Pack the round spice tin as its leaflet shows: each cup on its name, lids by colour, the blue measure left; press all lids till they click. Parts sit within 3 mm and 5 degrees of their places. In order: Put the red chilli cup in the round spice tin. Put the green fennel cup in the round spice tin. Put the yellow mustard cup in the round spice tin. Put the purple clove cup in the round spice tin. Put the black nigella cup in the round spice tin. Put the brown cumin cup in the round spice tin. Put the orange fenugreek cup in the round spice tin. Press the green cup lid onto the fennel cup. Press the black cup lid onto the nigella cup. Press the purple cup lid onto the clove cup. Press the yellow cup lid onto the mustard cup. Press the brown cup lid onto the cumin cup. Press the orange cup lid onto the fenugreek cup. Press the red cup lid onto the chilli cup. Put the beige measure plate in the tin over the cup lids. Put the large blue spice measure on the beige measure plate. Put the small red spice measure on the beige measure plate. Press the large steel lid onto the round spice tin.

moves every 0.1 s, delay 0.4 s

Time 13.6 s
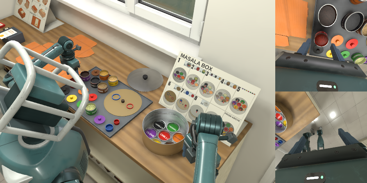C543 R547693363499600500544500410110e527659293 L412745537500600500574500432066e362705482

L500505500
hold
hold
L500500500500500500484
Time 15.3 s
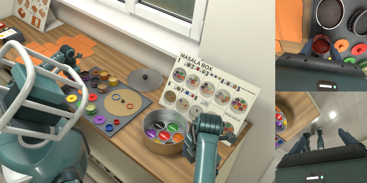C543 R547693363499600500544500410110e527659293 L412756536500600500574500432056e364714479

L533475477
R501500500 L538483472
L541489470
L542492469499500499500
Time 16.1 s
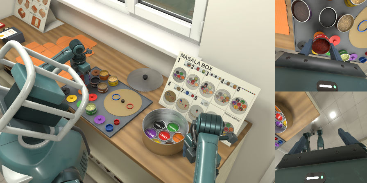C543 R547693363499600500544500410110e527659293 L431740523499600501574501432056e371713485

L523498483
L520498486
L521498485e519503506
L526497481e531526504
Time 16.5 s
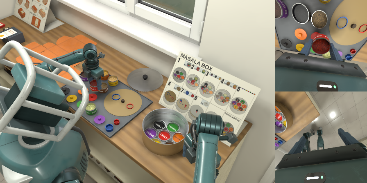C543 R547693363499600500544500410110e527659293 L446738511499600501574501432056e378703493

L531496478e539530503
L535495475e546529501
L540494472e552525499
L542494469e552513499
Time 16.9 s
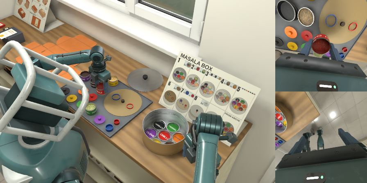C543 R547693363499600500544500410110e527659293 L457737503500600500574500433056e384697497

L542494469e548501499
L542495469e546495498
L542495469e546494495
L541494469e546495491
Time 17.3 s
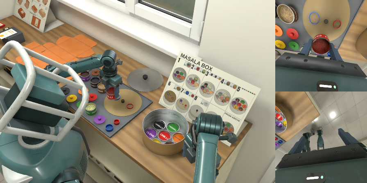C543 R547693363499600500544500410110e527659293 L472735492500600500574500433056e403710497

L541494469e546496487
L541495469e545495484
L542495469e544494481
L542495469e543493478
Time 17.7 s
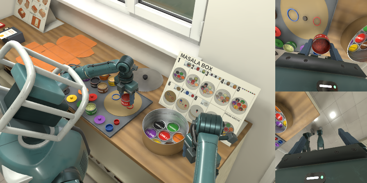C543 R547693363499600500544500410110e527659293 L491733479500600500574500433056e425709496

L541496469e539488478
L540498470e535477481
L538500471500501499500e532471482
L532502476e526475483
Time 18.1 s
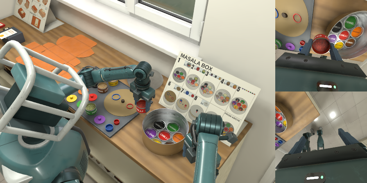C543 R547693363499600500544500410110e527659293 L509730465500600500574500433056e445706489

L524504483e519484485
L514503490
L505502496
hold
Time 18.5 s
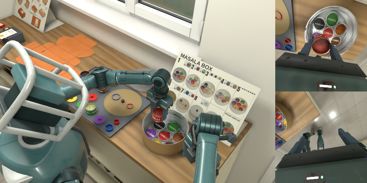C543 R547693363499600500544500410110e527659293 L525730453500600500574501433056e462697480

hold
hold
L498500502
L497503504
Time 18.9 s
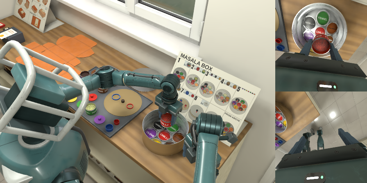C543 R547693363499600500544500410110e527659293 L534731447500600500574500432056e467693475

L498513503
L499524501
L500536500
L500542500
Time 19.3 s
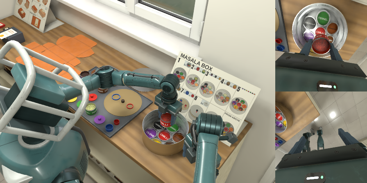C543 R547693363499600500544500410110e527659293 L534731447501600500574500432056e467694476

L500537500
L500527499500500500500
L500519499
L500514500
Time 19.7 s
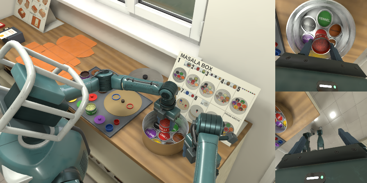C543 R547693363499600500544500410110e527659293 L533744448500600500574500432056e465699476

L500509501
L500505500
L500502500
hold
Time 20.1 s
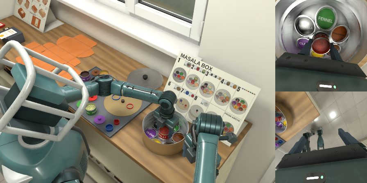C543 R547693363499600500544500410110e527659293 L533755448500600500574500432056e464705475

L500500500
hold
L500500500500500500510
L500500500500500500506
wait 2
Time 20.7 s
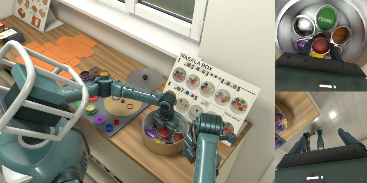C543 R547693363499600500544500410110e527659293 L533757448500600500574500432056e463706475

L500498500
L500486500
L500471501e502484505
L496460502
L490456504
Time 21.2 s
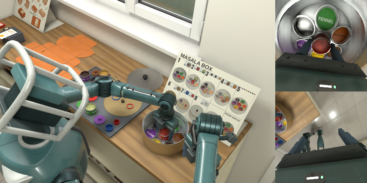C543 R547693363499600500544500410110e527659293 L533757448500600500574500432062e463706475

L479462509
L467471515e476485526
L457483519e467484531
L452492521
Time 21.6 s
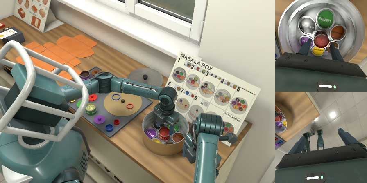C543 R547693362499600500544500410110e527659293 L532746448500600500574500432062e464701477

L450500521
L450504521
L449506521499499501500
L449507521
